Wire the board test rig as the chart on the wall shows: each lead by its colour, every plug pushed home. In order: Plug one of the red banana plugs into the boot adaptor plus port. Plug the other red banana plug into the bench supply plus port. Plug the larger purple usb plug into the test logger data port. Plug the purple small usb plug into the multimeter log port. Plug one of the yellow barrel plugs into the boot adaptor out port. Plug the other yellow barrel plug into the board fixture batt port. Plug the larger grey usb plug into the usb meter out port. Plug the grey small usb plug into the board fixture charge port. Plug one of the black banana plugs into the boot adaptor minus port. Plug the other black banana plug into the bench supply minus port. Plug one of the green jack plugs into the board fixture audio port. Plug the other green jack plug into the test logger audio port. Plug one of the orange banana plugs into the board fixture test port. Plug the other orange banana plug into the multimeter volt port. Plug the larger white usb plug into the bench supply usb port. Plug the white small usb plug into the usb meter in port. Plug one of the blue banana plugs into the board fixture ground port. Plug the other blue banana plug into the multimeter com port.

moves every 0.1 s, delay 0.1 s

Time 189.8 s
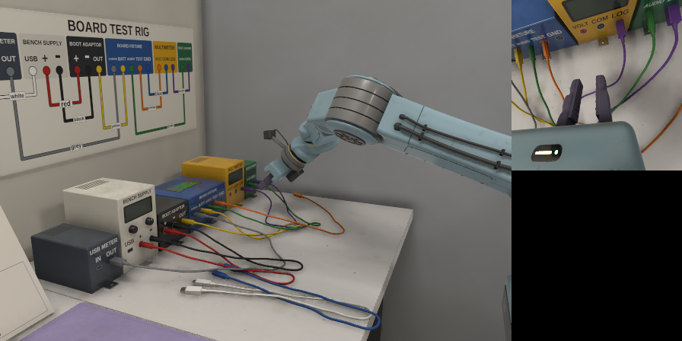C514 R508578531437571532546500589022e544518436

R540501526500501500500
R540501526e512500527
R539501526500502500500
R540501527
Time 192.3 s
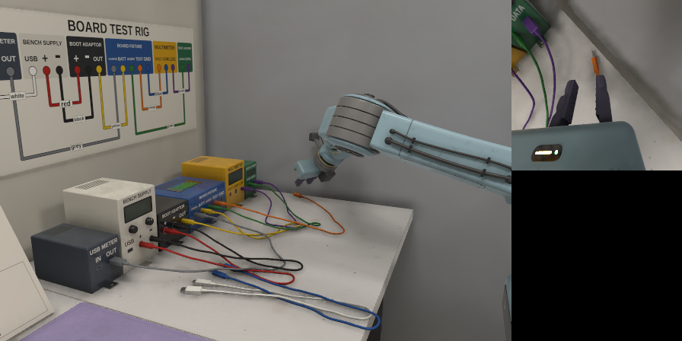C514 R537585558466571562588500548029e546528448

R499508505500517500500
R500508505500516500500
R500507506500514500500
R499508505500509499500
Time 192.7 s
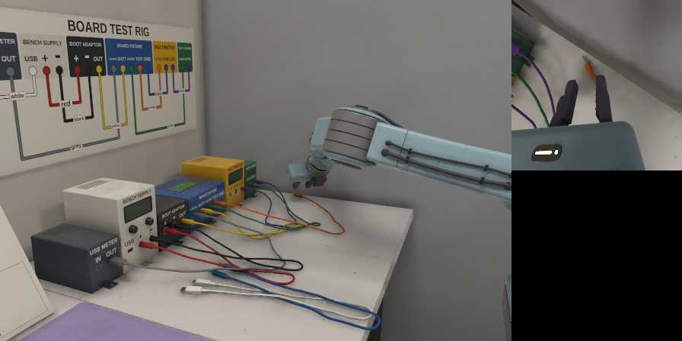C514 R536588560482571568597500525029e544533446

R498508505
R499508505500501500500
R499508504
R499508504
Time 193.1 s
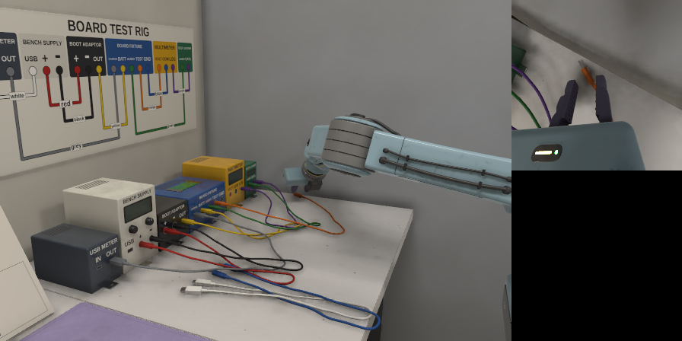C514 R536591562485571569598500522029e544536448

R499508505
R500507505
R499506503
R499503502
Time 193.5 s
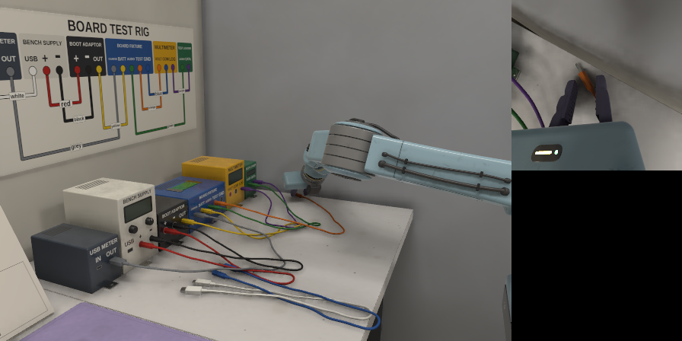C514 R535595564485571568598500522029e544539450

R500501501
hold
hold
R500500500500500500471
hold
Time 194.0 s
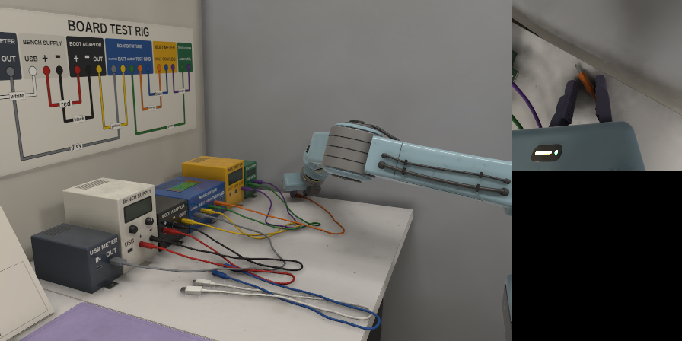C514 R535595564485571569598500522029e544539450

hold
hold
hold
hold
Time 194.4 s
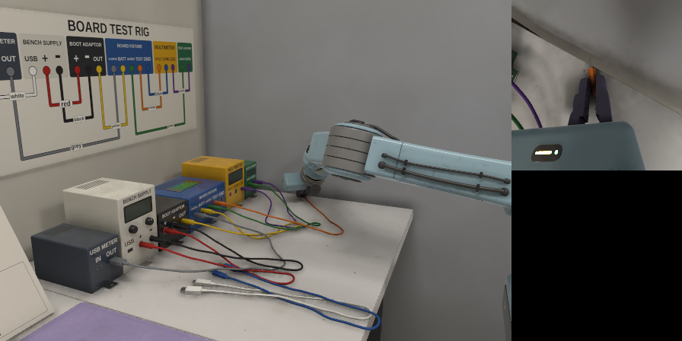C514 R535595564485571569598500522010e544539450

hold
hold
R500491500e499500498
R500482499e499494496
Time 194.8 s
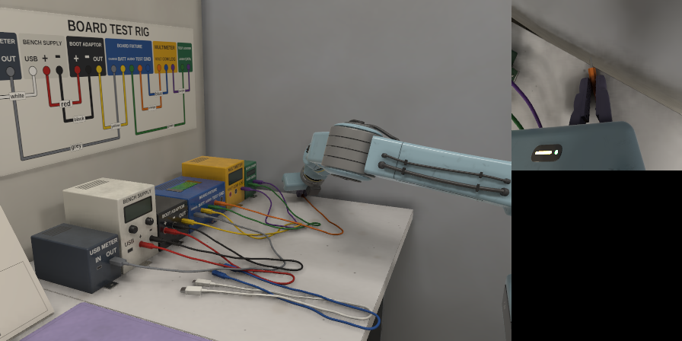C514 R535595564485571569598500522009e544539450

R498475497e500486495
R495471496500499500500e501480494
R489474490500493500500e501477492
R483481484500486500500e500479489
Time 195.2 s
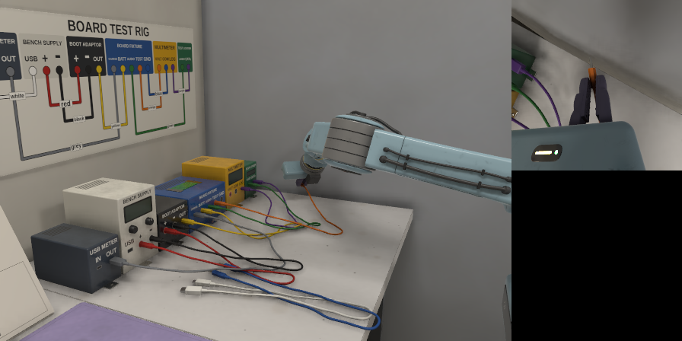C514 R534585563484571568597500523009e544534448

R479489480500483500500
R477496478500482500500
R476499477500482500500
R475500477500483500500
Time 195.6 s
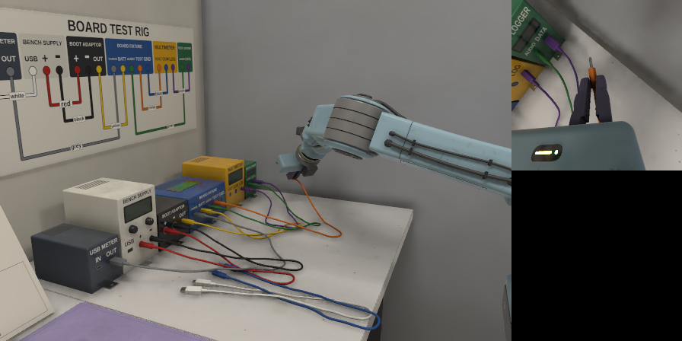C514 R526580555469571563589500545009e544526443

R475500477500483500500
R476500477500482500500e499494493
R477500477499482500500e500494494
R476501477499483500500e500495495
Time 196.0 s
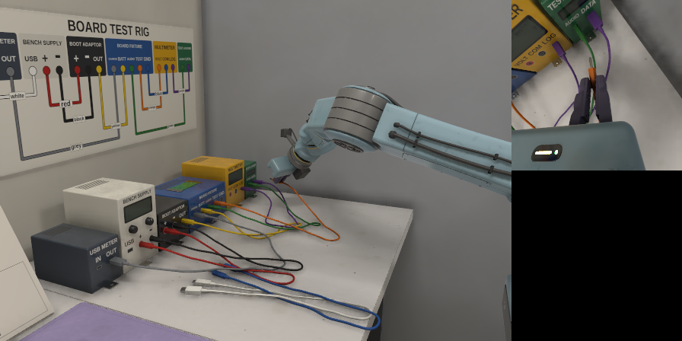C514 R515579545453571553575499566009e544523439

R476501478500483500500e500496497
R476502478500483501500e500498498
R475506481500484501500
R476511486500486500500
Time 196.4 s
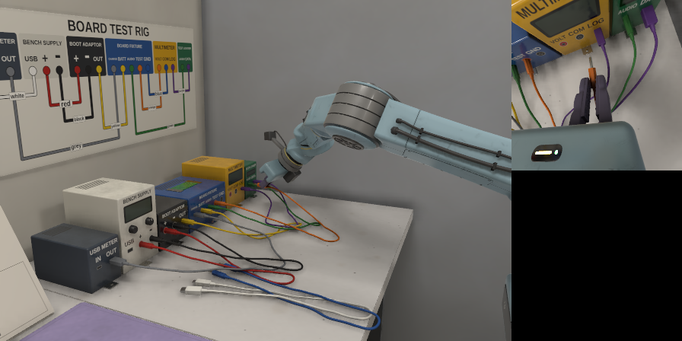C514 R503580534440571537552500585009e543521438

R482513493500492500500
R489511498499497500500
R494508500
R498504501500500500500
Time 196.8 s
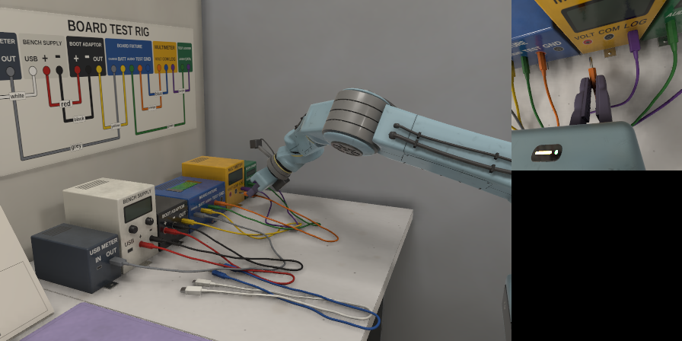C514 R497585531436571531543500590009e543524439

hold
hold
R500500500
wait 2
R495500502
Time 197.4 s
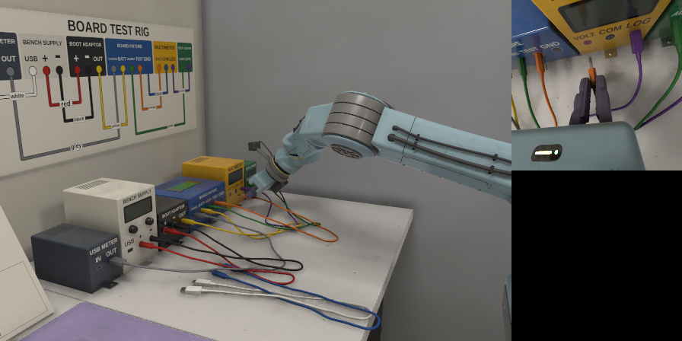C514 R496586532436571531543500590009e543525440

R491500504
R491501505
R493500504
R494500503
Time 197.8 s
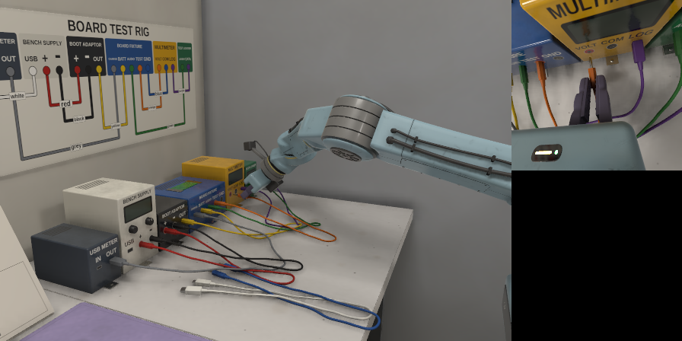C514 R492586533436571530543500590009e543527442

R493500503
R492500504
R492500504
R491499505
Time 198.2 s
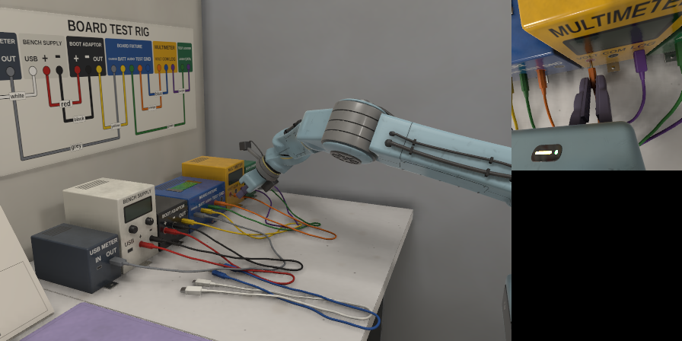C514 R490586535437571530543500590009e543529443

R490499505
R491499505
R490500505
hold
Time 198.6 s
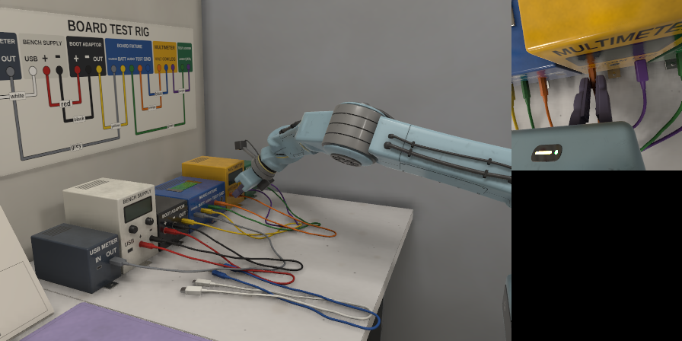C514 R487586536437572529543500590009e544530445

hold
R492501503
R491501503
hold
R491502503
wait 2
R499502501500500500500
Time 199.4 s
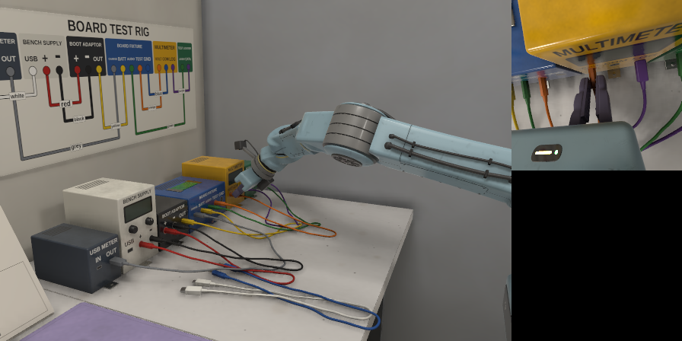C514 R487586536437572530543500590009e544530446

hold
hold
hold
R500501500
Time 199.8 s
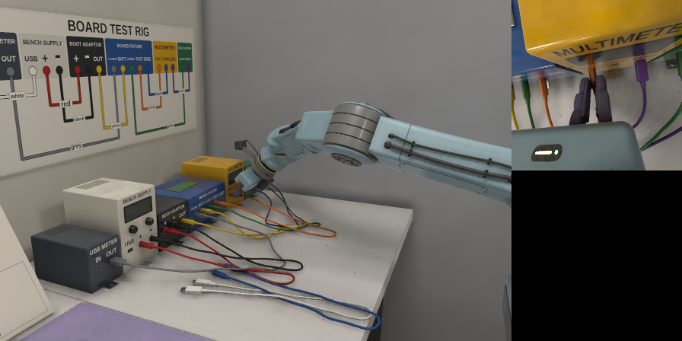C514 R487586536437572529543500590009e544530445

hold
hold
hold
R500500500
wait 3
R500500500500500500510
R500500500500500500508
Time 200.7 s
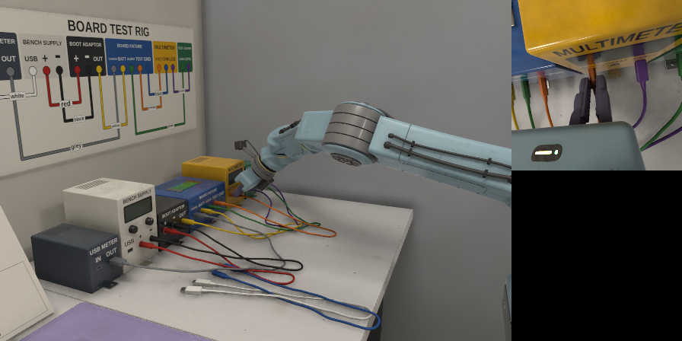C514 R487586536437572529543500590009e544530445

hold
hold
hold
R501496499500500501500
R504490497
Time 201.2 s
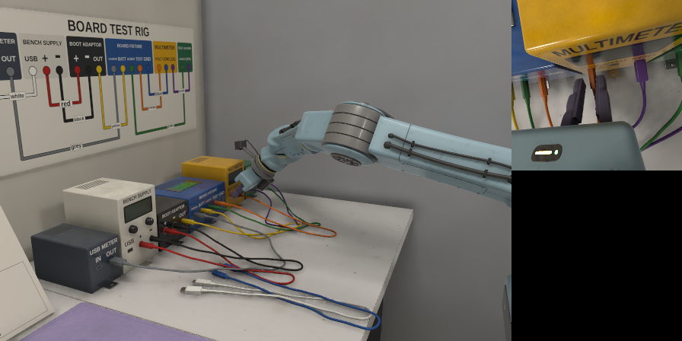C514 R487586536437572530543500590017e544530445

R509484488
R513480478501500501509
R510485466
R505493457500500500500
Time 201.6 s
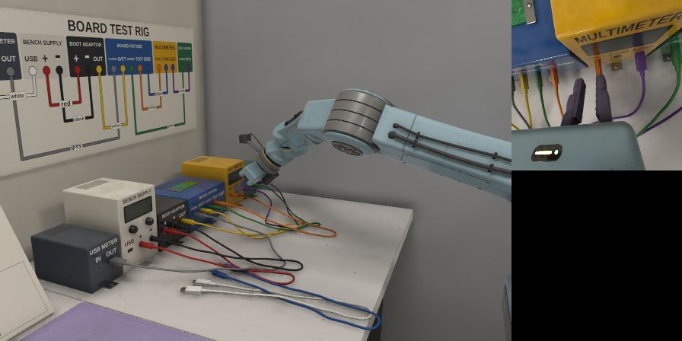C514 R492579529436571530543500590019e543520435

R500499451499498499500
R498500451500496499500e496488459
R498501451500495500500e497491459
R498501450500494500500
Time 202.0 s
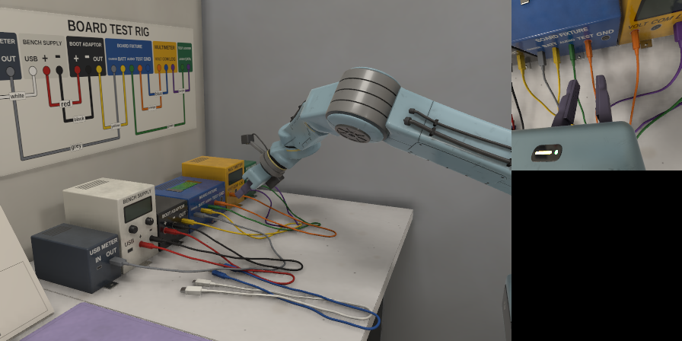C514 R492578511435571528540500592026e541515421

R498500450500494500500
R497500450500495500500
R497501451500495499500
R498501451500494499500e505494463
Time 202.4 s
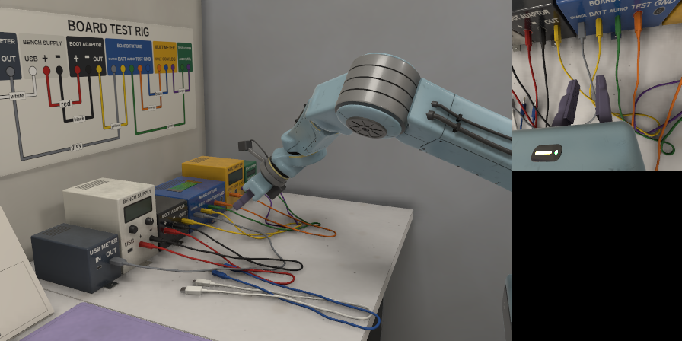C514 R491578489433571523532500595026e542510404

R498501452500494500500
R498501451500495500500
R498501450499495500500
R498500450500494500500
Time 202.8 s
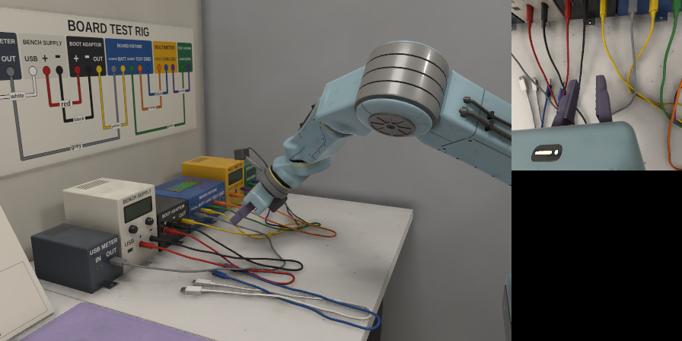C514 R490579465432571517523500597026e546506385

R498501451500494500500e513496464
R498501451500495500500e513498464
R498501451500495500500e515497466
R498500452500495500500e516497469
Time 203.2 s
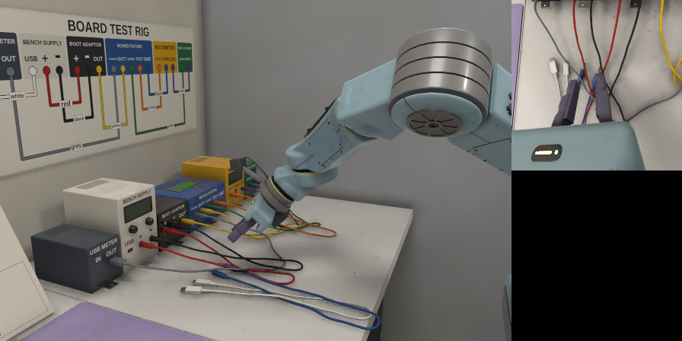C514 R489579446430571512516500599026e551504373

R496502458500495500500e513500474
R494504467500495500500
R493507480
R494506491
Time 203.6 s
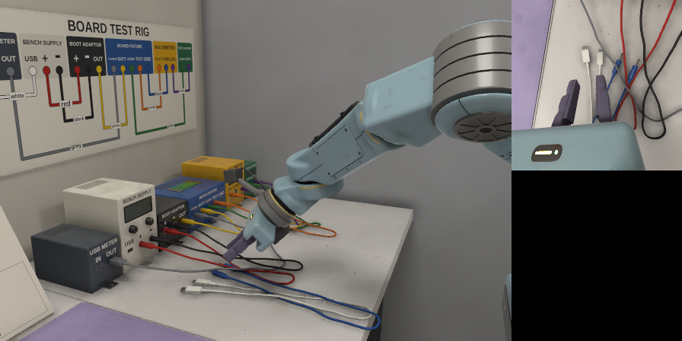C514 R487580427430571506508500600026e556505360

R496504498
hold
R500500500
hold
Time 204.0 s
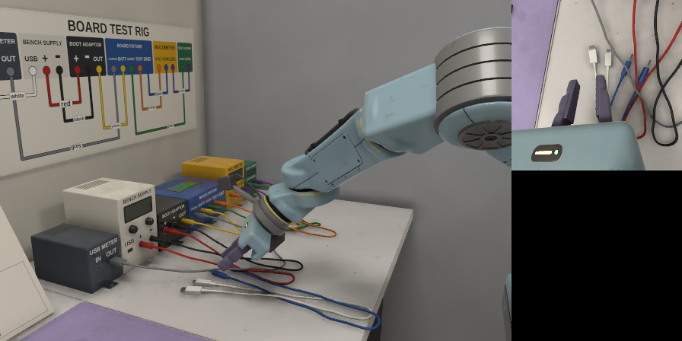C514 R486581426430571506508500600026e556506360

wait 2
R492507502
R483515503
R479520503
R481519503
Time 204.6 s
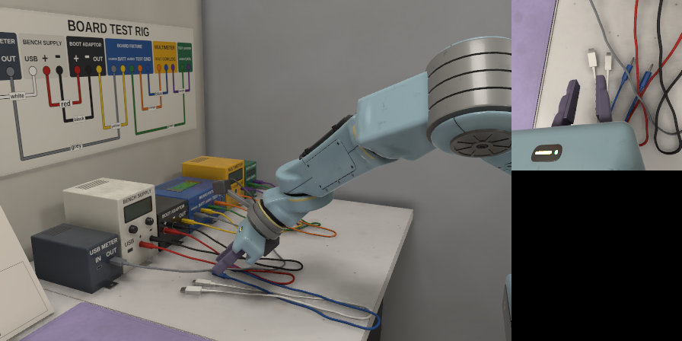C514 R481586426430571506508500600026e552511362

R484519502
R486520502
R490514501
R495508501
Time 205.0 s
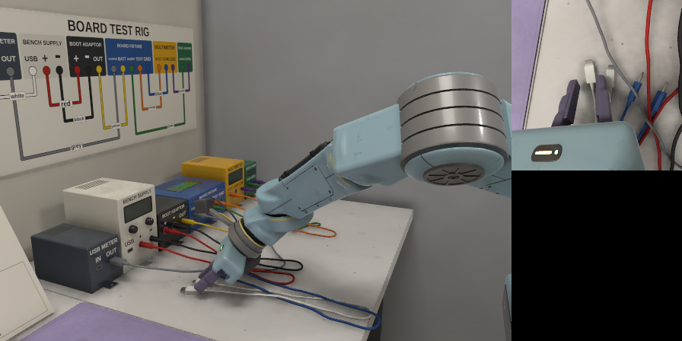C514 R474594427430571506508500600026e548518364

R499503500
hold
hold
R499500500500500500474
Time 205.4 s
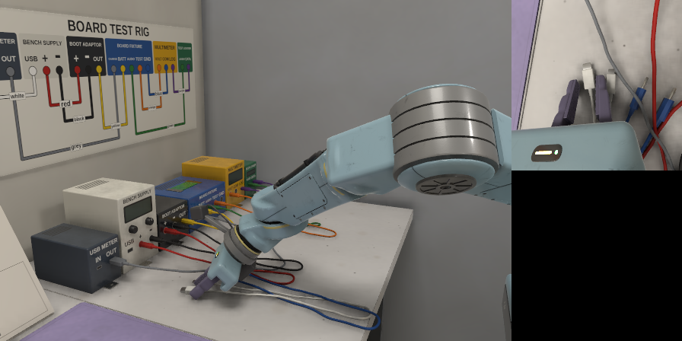C514 R474595427430571506508500600026e547519365

hold
R500500500
hold
hold
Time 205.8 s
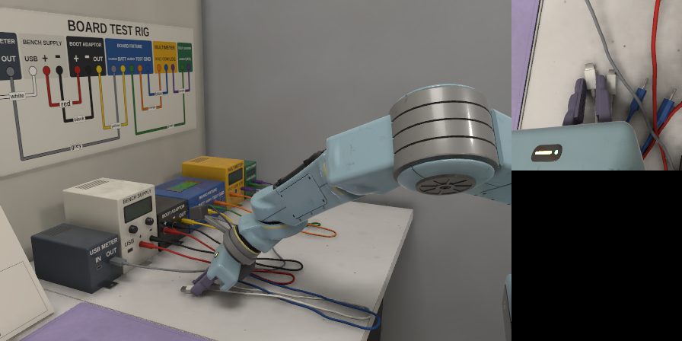C514 R473595427430571506508500600015e547519365

hold
hold
hold
R498492502e501498500
R495483504500501500500
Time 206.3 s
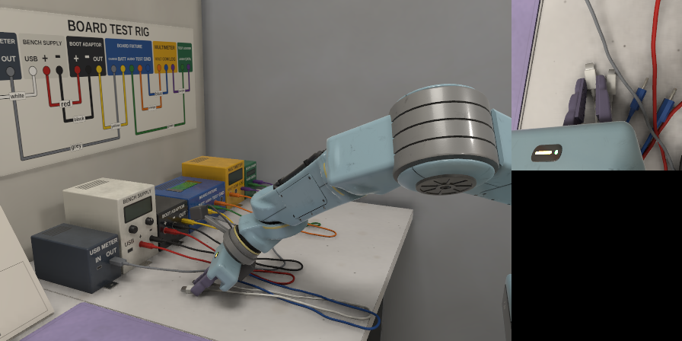C514 R473595427430571506508500600015e548518365

R489474508500506500500
R482471514500511500500
R474475520500514500500
R470484523500515500500e491506514
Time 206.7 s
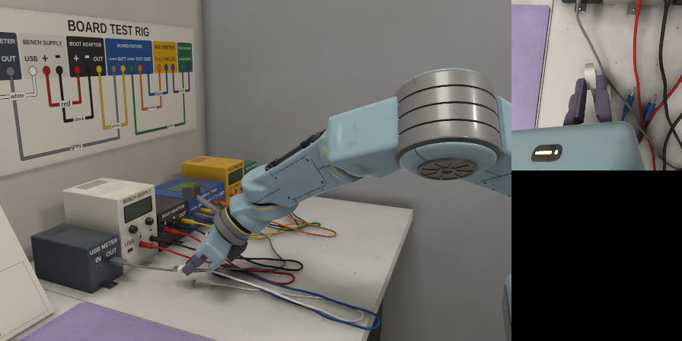C514 R469585431430571512516500599015e549514366

R470496522500514500500e488516514
R474505518500512500500
R481510513500510500500
R489510507500508500500
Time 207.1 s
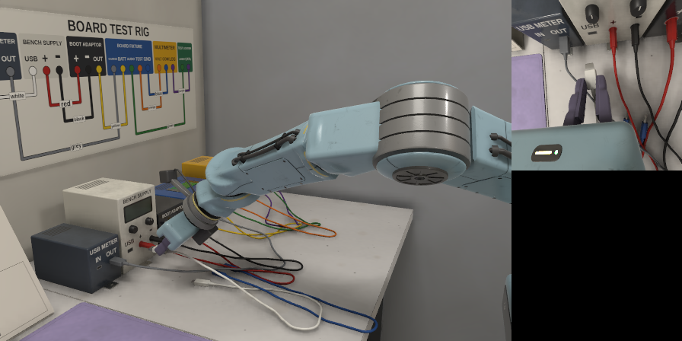C514 R456582440435571525536500593015e544519373

R495508502
R498504501
R499502501
hold
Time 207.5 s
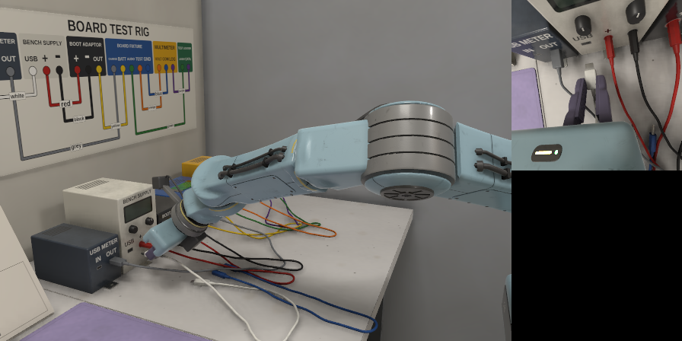C514 R453586442437571530543500590015e542523374

hold
hold
R500500500500501500500
hold
hold
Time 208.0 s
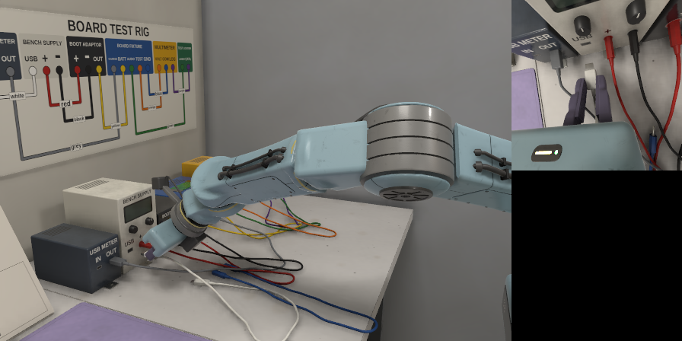C514 R453586442437571530543500590015e542524374

hold
R494500503
R488500507500499500500
R487501508
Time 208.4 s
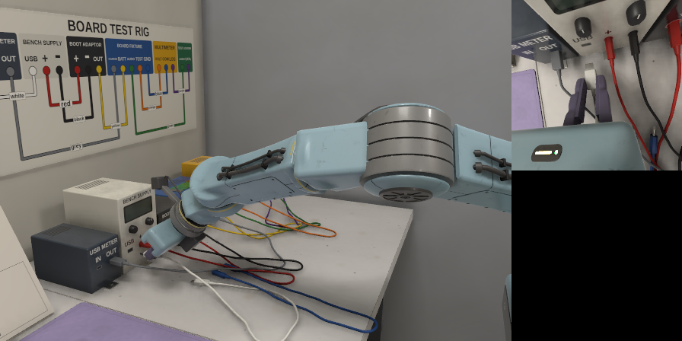C514 R452586443437571531544500590015e542524375

R488500506
R491500504
R494500503
R496499501
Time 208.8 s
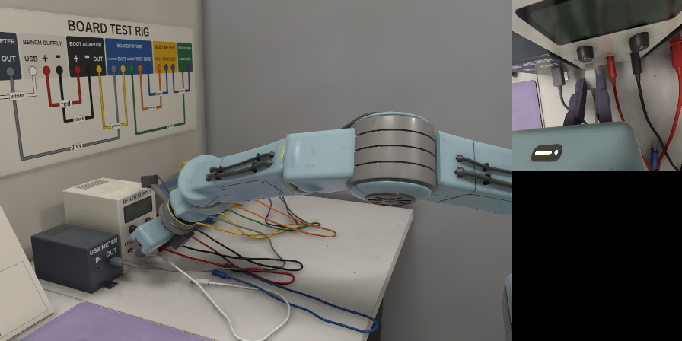C514 R447586446437571530543500590015e539527380

R497500500
R496500501
R493500503
R491500505
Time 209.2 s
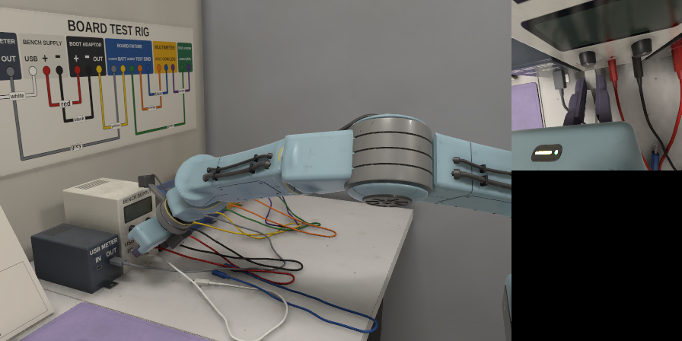C514 R445586446437572530543500590015e539528382

R489500506
hold
R493500504
hold
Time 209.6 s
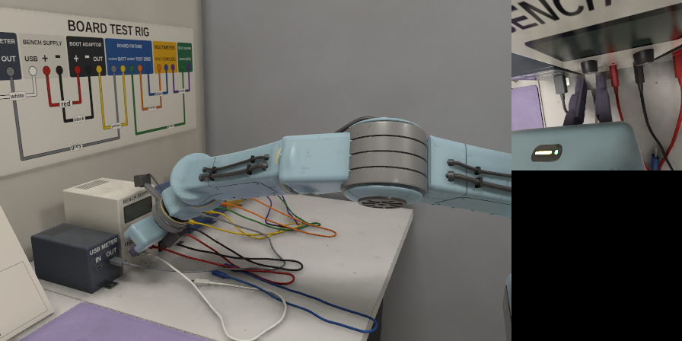C514 R444586446438573529542500591015e538529383

hold
R499501500500500500500
hold
R499501501
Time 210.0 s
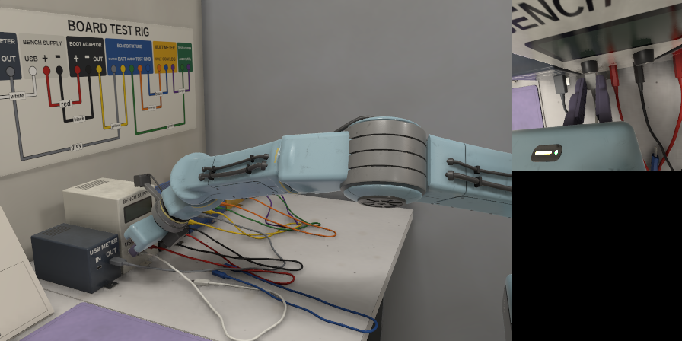C514 R444586446438573529542500591015e538529383

hold
R500500500
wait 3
R500501500500500500510
R500501500500500500507
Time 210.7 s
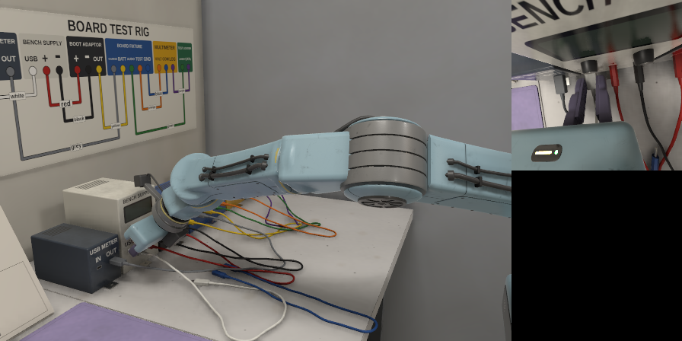C514 R444586446438572529542500591015e538529383

hold
hold
R500498500
R502493499500500501500
R507487498500500502500
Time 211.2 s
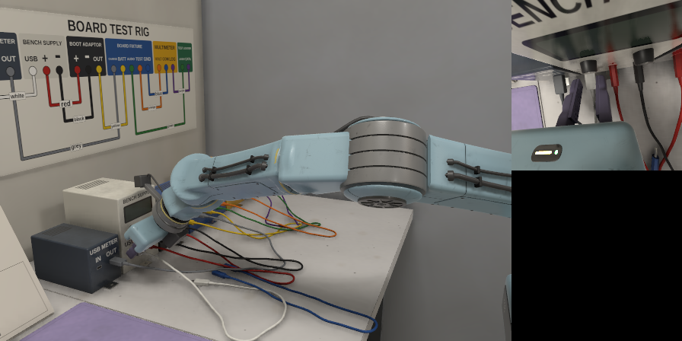C514 R444586447438573529543500591022e538529383

R518483494500499501500
R528483489500497500500
R538487485501495500500
R544495484500495500500e520473474
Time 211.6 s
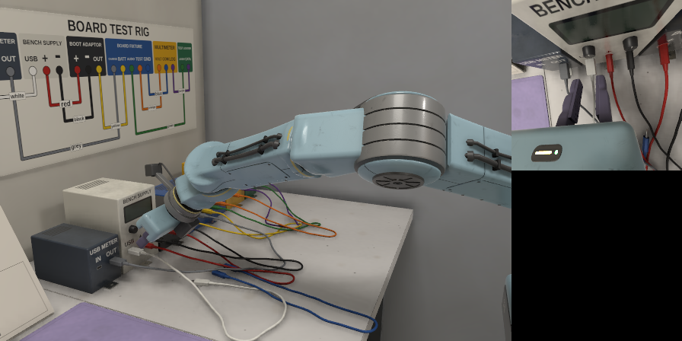C514 R453578443435571528539500592022e545515375

R547500484500495500500
R547502484500495500500
R548502484500495500500
R546502485500496500500e518488479
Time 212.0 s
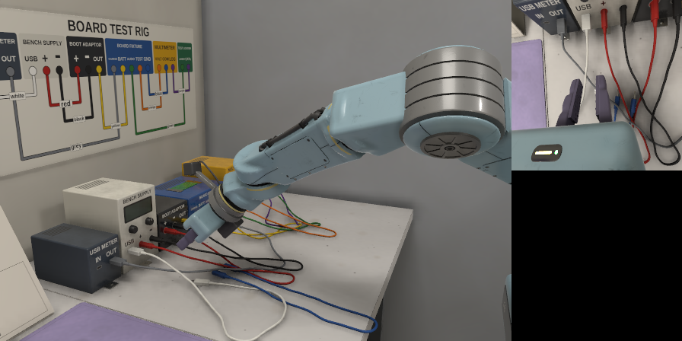C514 R471578437433571523533500594022e551508367

R539504487500496499500e515493481
R529506490500496499500
R516507495
R504507498
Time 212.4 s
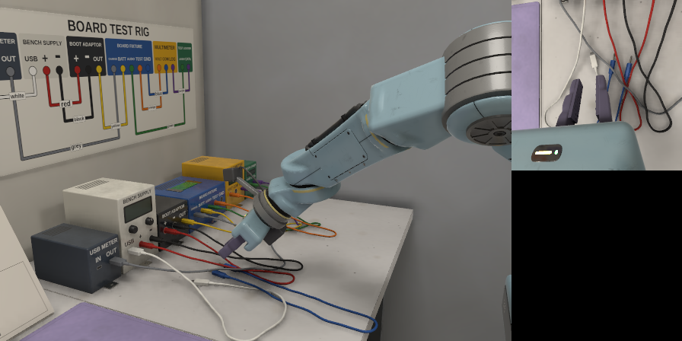C514 R489580431432571519526500596022e558504358

hold
R500502500
hold
hold
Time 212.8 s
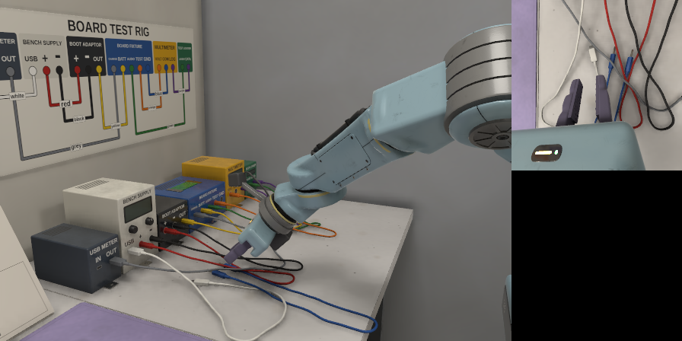C514 R489581430432571518526500596022e558505358

hold
R491507503500498500500
R483515506500497500500
R480520507500496500500
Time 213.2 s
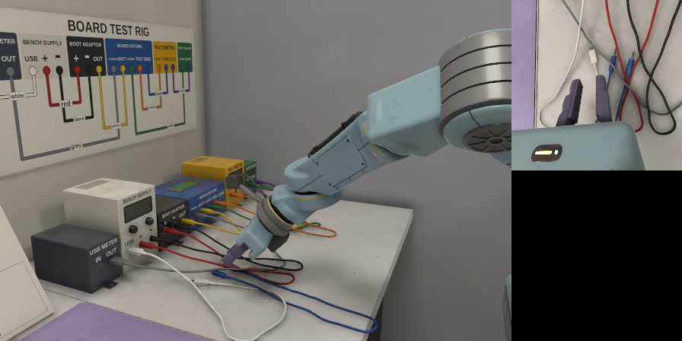C514 R486585432432571517524500597022e555508361

R482519506500496500500
R484519505500496500500
R486519504500497500500
R491514502
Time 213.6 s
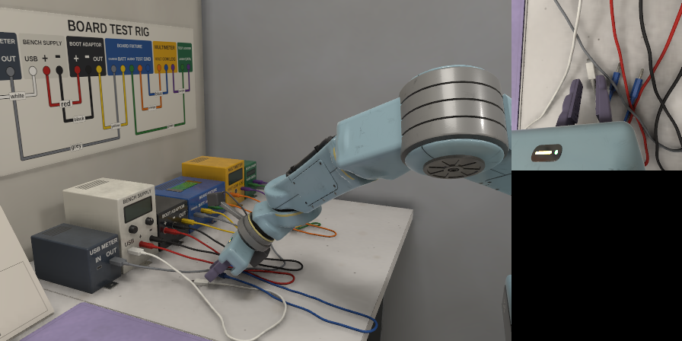C514 R479593434431571513519500598022e548516365

R495508501
hold
hold
R500501500500500500478
